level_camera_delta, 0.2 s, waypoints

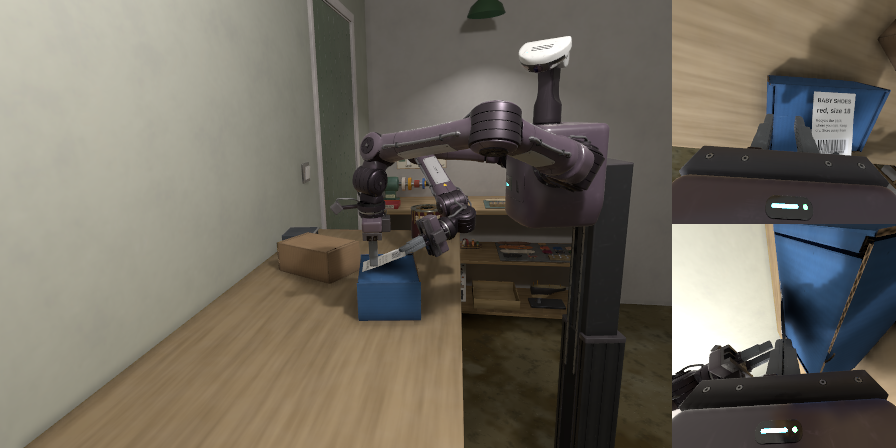R 172 368 1176, -89 31 -34, 34 94 -3, 0. L 78 354 1078, 2 99 14, 10 -14 99, 30. Base. Camera 519, -1 23 97, 100 5 0

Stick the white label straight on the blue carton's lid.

R504512498500500500501 L504506535494500502500 B500500500
